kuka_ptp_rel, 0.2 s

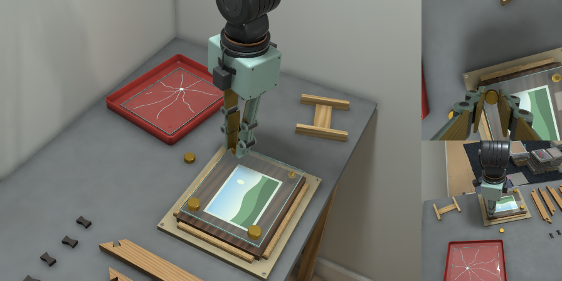R joints 16 47 102 0 32 -83, 784 -221 75, 0 0 -100, -92 39 1, 24. Torso joints 168. Camera 456 507 808, 35 -65 -68, -87 -49 2

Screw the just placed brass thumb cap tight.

PTP_REL {A1 -0.11, A2 -0.10, A3 0.30, A4 -0.56, A5 -0.54, A6 18.75}
GRIP(0.0)
